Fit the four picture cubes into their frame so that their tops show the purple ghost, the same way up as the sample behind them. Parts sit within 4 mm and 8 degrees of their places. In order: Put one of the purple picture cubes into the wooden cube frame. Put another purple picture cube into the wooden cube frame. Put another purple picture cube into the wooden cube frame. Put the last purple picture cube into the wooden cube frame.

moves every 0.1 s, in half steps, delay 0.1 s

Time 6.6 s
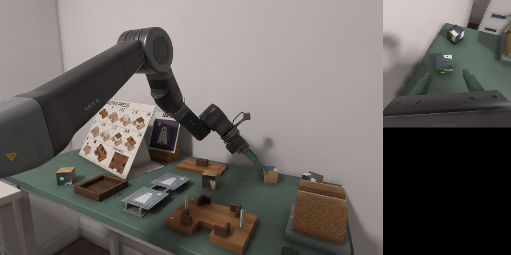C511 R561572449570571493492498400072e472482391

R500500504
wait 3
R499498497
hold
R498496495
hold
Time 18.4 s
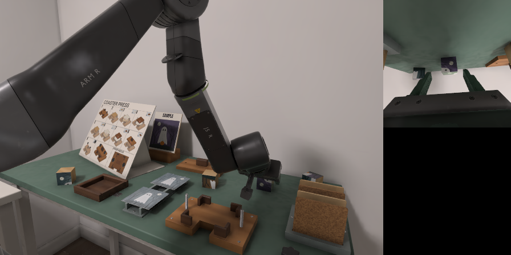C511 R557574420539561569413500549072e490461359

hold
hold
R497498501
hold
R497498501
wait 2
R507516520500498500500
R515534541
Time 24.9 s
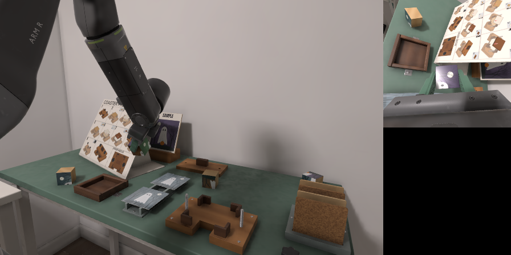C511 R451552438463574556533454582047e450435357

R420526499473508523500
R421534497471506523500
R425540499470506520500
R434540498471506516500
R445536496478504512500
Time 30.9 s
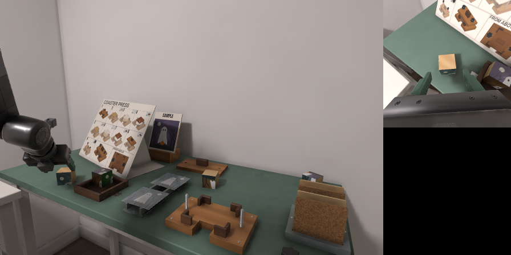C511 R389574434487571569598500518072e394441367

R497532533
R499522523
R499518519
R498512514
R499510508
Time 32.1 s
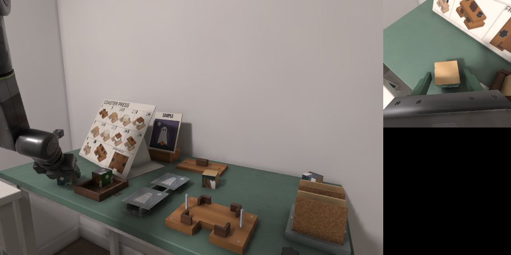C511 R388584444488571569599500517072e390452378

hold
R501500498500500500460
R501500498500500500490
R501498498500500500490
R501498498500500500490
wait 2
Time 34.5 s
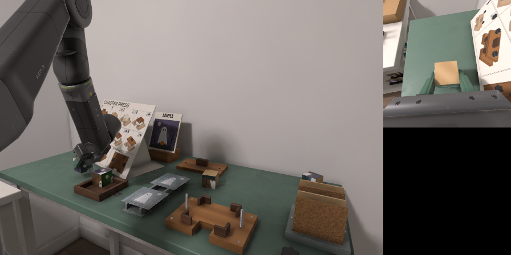C511 R397578456441569541557500582047e427457389

R507524503497488497500
R504522502499492497500
R503518499
R503508499
R501502498500500500525
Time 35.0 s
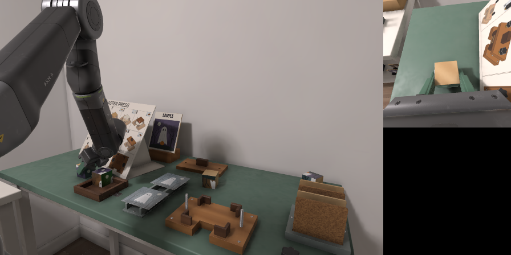C511 R399584457439572534549500587047e432463393

R501500498
hold
hold
hold
hold
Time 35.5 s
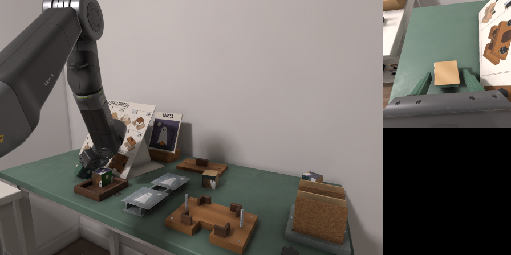C511 R399584457439572534549500587072e432463393

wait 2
R521474487
R539452475498504499500
R538448472493516495500
R525462478487524490500
R508476486485530489500
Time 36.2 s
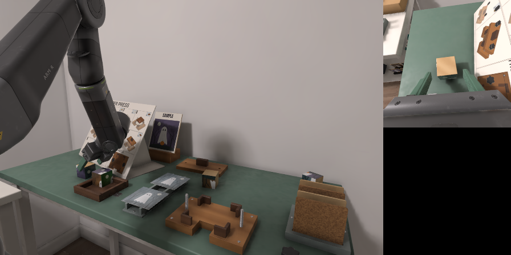C511 R405577454442573535554502584072e435456387

R499488491485534489500
R494494493487536490500
R493494495489536491500
R494494493491536490500
R494492493491536490500
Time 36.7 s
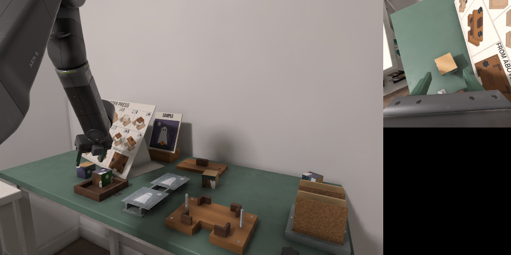C511 R405573452461583540577505563072e427448380

R494492493493538491500
R493492495497538492500
R494492493500538494500
R494492493500536494500
R495492496502528496500
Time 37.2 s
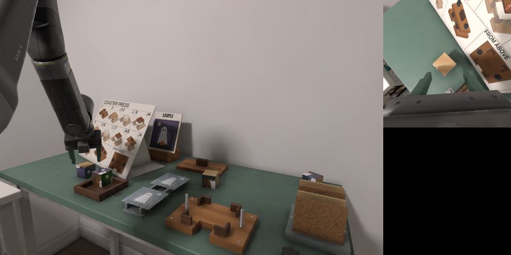C511 R403572451483587546595501532072e418444376

R497494497502520496500
R498496495502516496500e502496496
R498496495503516497500
R500494496504516500500
R496492494505524498500
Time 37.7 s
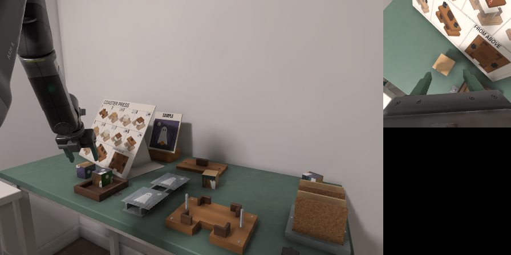C511 R402570450496587550599497512072e414443374

R496490494508532497500
R492490494512536498500
R493490495514536497500
R492490492516536498500
R490492492516536498500
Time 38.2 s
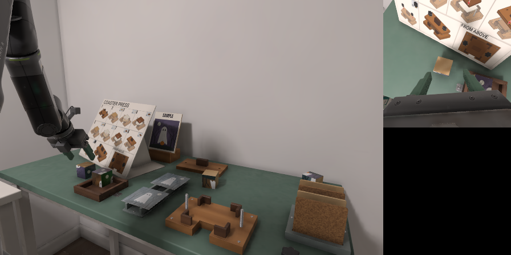C511 R401568449513582556598496483072e407442373

R483502489518534499500
R474514485519530497500
R468524482516524498500
R468528482512516498500
R479520487507508499500
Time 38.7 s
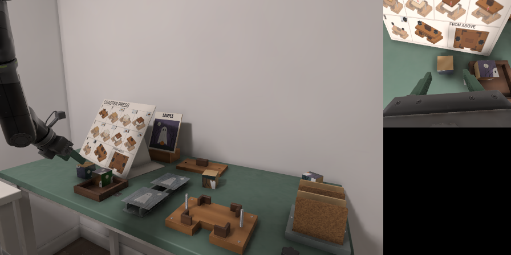C511 R395571446531573561589500455072e395447374

hold
hold
hold
R515520517498500499500
R525538534
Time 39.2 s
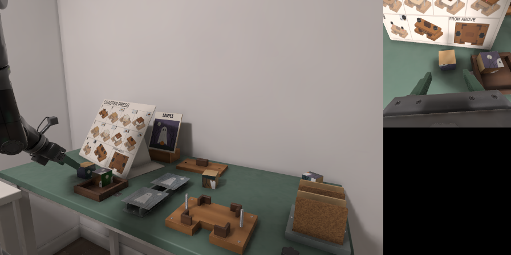C511 R392573445534571562588500452072e391450376

R526542537
R520532530
R515522521
R511516515
R507512509
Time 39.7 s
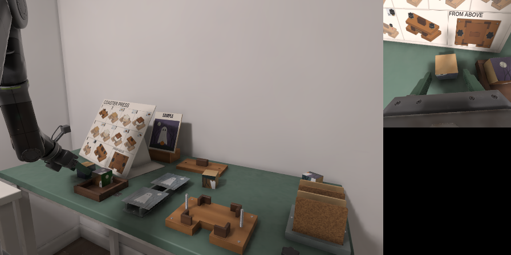C511 R398583453534571561587500451072e394458385

R506508507
R505506504
R505504504
hold
hold
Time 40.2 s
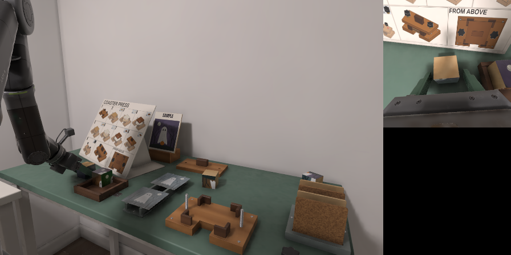C511 R399586456534571561587500451072e395461388

R499498497500500500460
R499498497500500500460
R501498498500500500460
hold
hold
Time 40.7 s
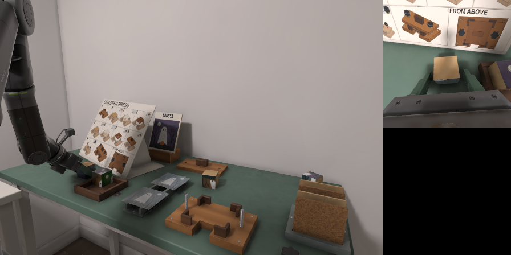C511 R399586456534571561587499452067e395461388

R501498498500500500460
R501498498500500500490
R501498498502500501490
R501498498502500501490
hold
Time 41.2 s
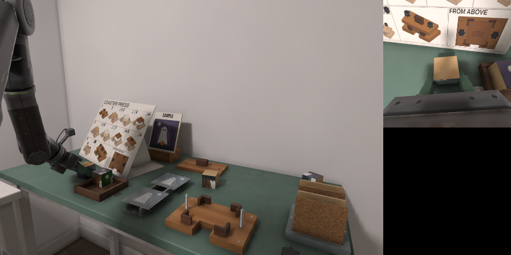C511 R399586456534571562587500451047e395461388

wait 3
R510474491498498495500
R523448486496498490500
R538434477493496482500
R548438473487494473500
R545452476485490468500
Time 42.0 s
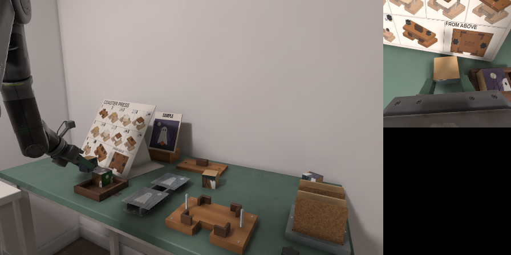C511 R404577453538570560588492454047e397454383

R534468482483488467500
R522480488483488469500
R515484489482488471500
R513486490479488472500
R512486492477488471500
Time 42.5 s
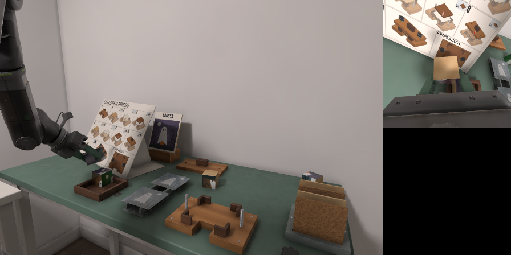C511 R412569449551566554586460467047e396450378

R512488492477488473500
R512488492477488473500
R512486492476490475500
R510486491473490476500
R511488489471490477500
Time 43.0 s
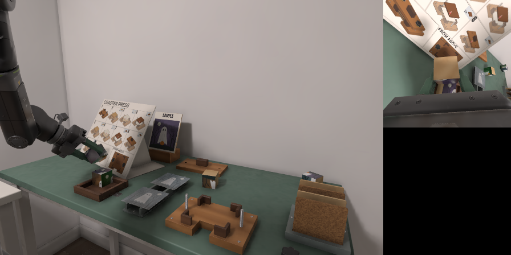C511 R415566448562563546575435488047e393450377

R511488489470490479500
R511486489469492481500
R510486491468492482500
R511488489468492484500
R511488489467492486500
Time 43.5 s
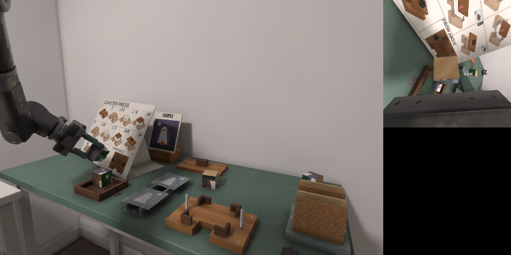C511 R418563445571562534561422516047e391451377

R511486489466492488500
R510486491465494490500
R508488490464494493500
R509490489463494495500
R509488489464492498500
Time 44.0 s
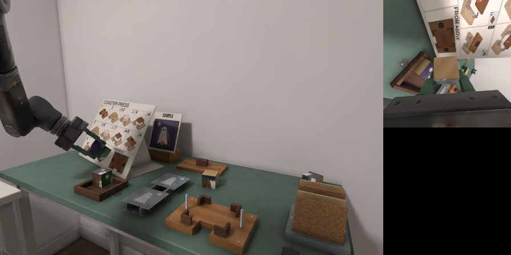C511 R420560443575564519551427545047e391451378

R509488489463492500500
R509488489464492502500
R509490489464494504500
R509492489465494507500
R513496486464494509500
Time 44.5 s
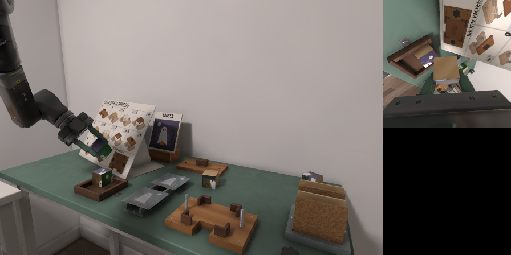C511 R422557441574568501547447571047e392452378

R519502482464494509500
R525510478466496509500
R532518475468498510500
R535520473468500510500
R532520476475500509500
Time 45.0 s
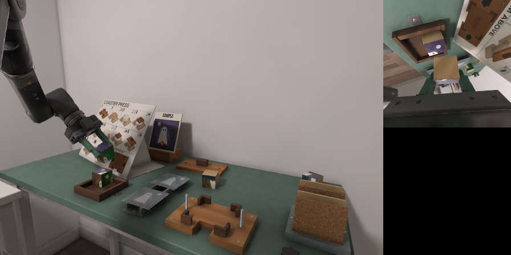C511 R428559436568571481547478585047e396454382

R523516481482500507500
R514508488490500504500
R504500495
hold
hold
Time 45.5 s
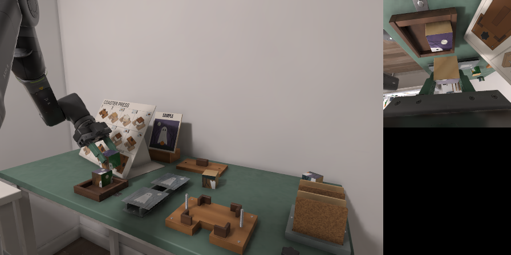C511 R433563433564571470548494588047e400456386

R509514489493502501500
R517530481488502504500
R514540487490502502500
R504538495
R499538497
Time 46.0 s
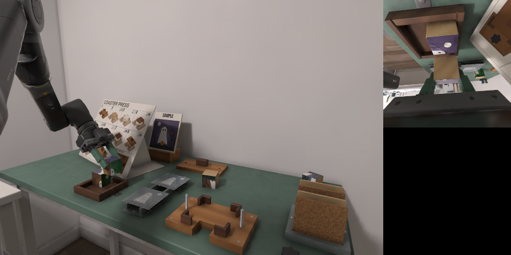C511 R435569430562570465549500587047e400460389

R498534499
R500528500
R500522500
R499520497
R499520497
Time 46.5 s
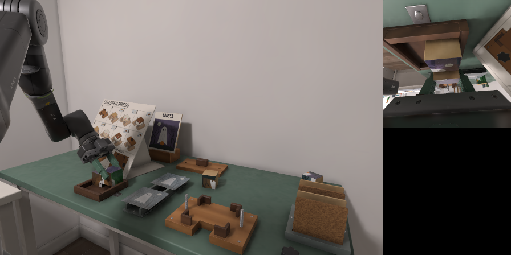C511 R435577431563570465549500587047e399466393

R501512498
R501504498500500500513
hold
hold
hold
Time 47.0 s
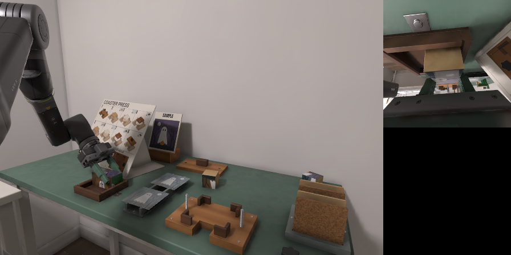C511 R435581431563570465549500587047e399468394

hold
hold
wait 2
R484474508501502503500
R471448518504504506500
R487438516507510514500
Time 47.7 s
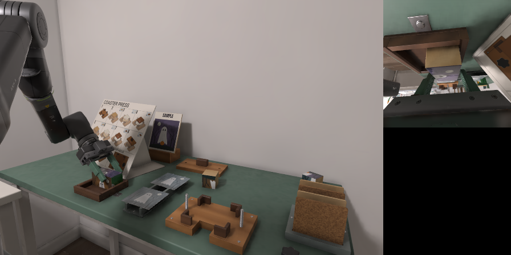C511 R432577432561571465550500587060e398467394

R515444506512516522512
R536458498515518526500
R542472494517520527500
R545486491517520527500
R547494492519522527500
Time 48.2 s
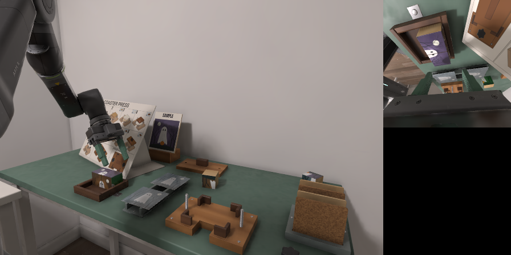C511 R438566433539586467563502578072e408455386

R544500493519522527500
R544504493520522526500
R544504494520522524500
R545504495521522522500
R546504493522522520500
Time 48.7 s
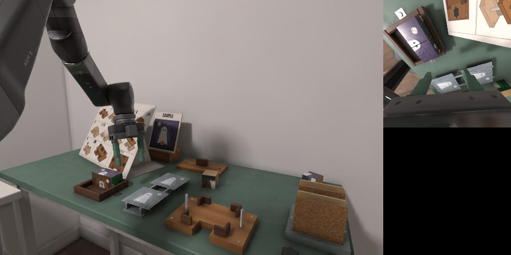C511 R450567432511597478576505564072e424448380

R548502494525524519500
R549500497525526517500
R550502495523526516500
R550502495524526515500
R552502496526526511500
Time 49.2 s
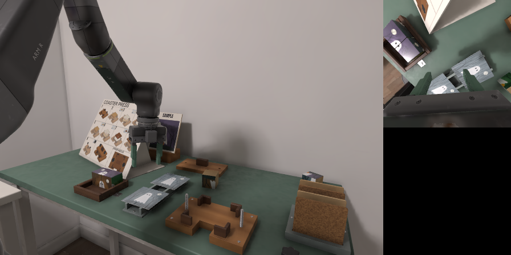C511 R464568431492600500588507546072e437444374

R554502496525526508500
R555502497525528508500
R555500497526530506500
R556500495524530504500
R558500496525530502500
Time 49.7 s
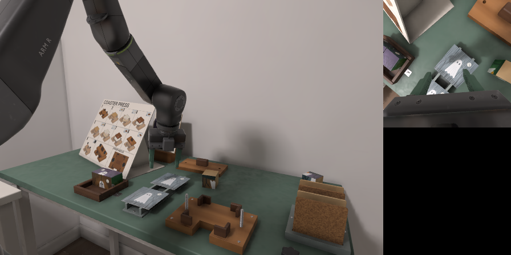C511 R478569431488596526597506523072e447442368

R561500495523530501500
R563500494522530500500
R565500495522530499500
R565502495521532496500
R566500493520534493500
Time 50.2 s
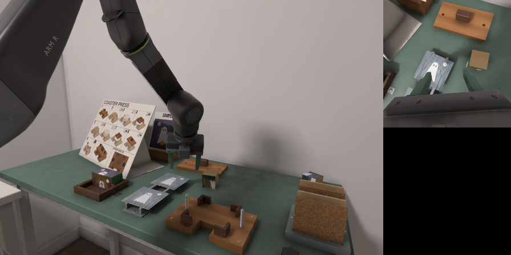C511 R496570430498588548600504496072e456442364

R564500492518532493500
R560500491516530492500
R549500492511524494500
R537500494507518494500
R520500498504510495500
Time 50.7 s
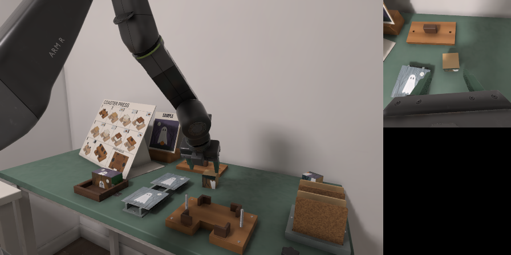C511 R512570428518580558595501470072e463443362

hold
R499498497
hold
R499502502
R504522517
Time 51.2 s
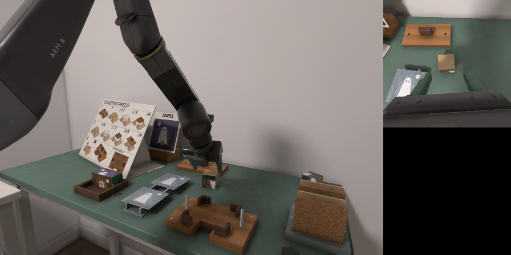C511 R513570428521579558594500467072e463444362

R508542532
R509544534
R507534529
R505524519502500501500
R503518514
